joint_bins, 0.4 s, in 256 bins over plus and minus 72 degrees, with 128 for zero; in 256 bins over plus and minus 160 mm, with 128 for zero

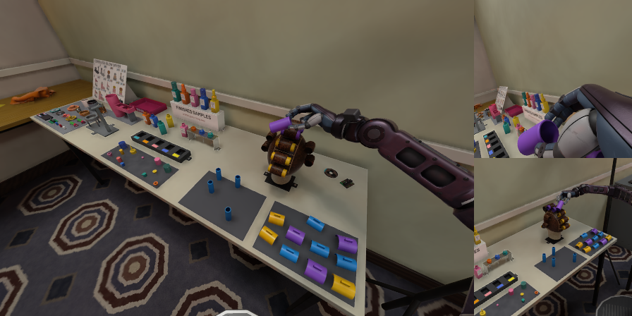R joints 69 65 -61 101 103 -24 40, 574 -164 1082, 20 87 -46, 96 -7 29, 27, tips 13 19 104, 19 58 105, 5 58 106, -9 36 47, -18 35 42. Torso joints 609. Base. Head 0 42. Camera 135 -3 1337, 74 0 -67, -1 -100 0

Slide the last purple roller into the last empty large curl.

106 133 151 110 164 130 106 37 129 129 127 128 127 127 128 128 128 128 128 128 128 128 128 128 128 128 128 128 128
